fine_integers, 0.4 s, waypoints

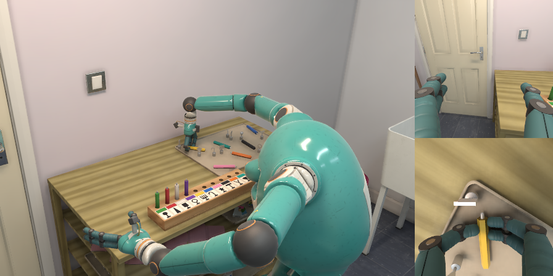R 502 -537 2, 1 0 -100, -10 -99 -1, 10, tips 0 -15 128, 12 12 130, -12 13 130. L 536 332 205, 83 -55 -5, -55 -83 -6, 126, tips 0 75 145, 12 -74 147, -12 -74 147. Base. Camera 102 1246 977, 16 -88 -45, -98 -19 3
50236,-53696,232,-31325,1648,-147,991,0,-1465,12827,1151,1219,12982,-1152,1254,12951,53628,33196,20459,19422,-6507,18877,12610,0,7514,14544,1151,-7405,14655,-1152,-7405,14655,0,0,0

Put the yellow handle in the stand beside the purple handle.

50230,-53691,1849,-31320,1644,-121,0,0,-129,12060,1152,35,12391,-1152,173,12459,53640,33183,20454,19425,-6508,18876,12610,0,7514,14544,1151,-7405,14655,-1151,-7405,14655,10,14,0
